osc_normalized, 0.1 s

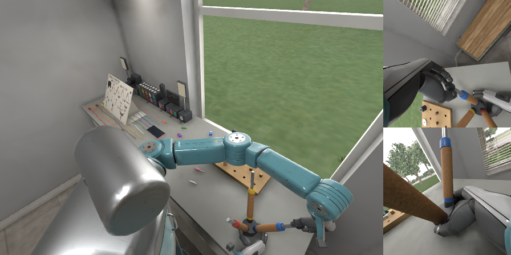R 458 156 17, -3 93 -36, 100 3 0, 60, tips 15 9 124, 24 85 126, 7 83 125. L 574 92 232, -40 19 -90, -91 -6 40, 24, tips 15 -26 125, 24 -64 126, 7 -65 125. Base. Camera 286 -167 863, -11 75 -65, 99 9 -6

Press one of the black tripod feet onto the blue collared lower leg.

[0.000, 0.000, 0.000, 0.000, 0.000, 0.000, 0.06, 0.000, 0.000, 0.000, 0.000, 0.000, 0.000, 0.000, 0.000, 0.000, -0.028, 0.018, -0.061, 0.010, 0.010, -0.014, 0.28, 0.000, -0.010, 0.000, -0.006, 0.002, 0.000, 0.000, 0.000, 0.000, 0.000, 0.000, 0.000]
